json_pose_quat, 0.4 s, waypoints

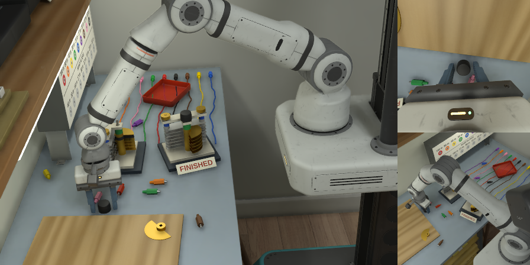R 646 147 15, 1 0 -100, 99 14 1, 45. Base. Camera 374 1312 924, 1 -85 -52, -100 3 -6
{"arm": {"position": [0.646, 0.147, 0.015], "rotation": [0.004, 0.655, 0.756, 0.001], "gripper": 0.045}, "base": [0.000, 0.000, 0.000]}

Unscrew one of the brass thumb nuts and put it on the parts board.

{"arm": {"position": [0.646, 0.132, 0.064], "rotation": [0.005, 0.701, 0.713, 0.001], "gripper": 0.041}}
